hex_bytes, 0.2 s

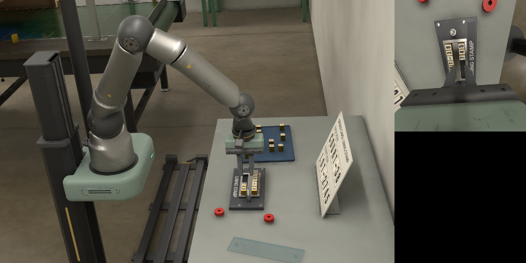R 66 910 1462, 0 100 0, -99 0 13, 20. Base. Camera 977, -4 46 89, 100 9 0

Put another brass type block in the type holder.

61E7347928078037F2C2F800800800
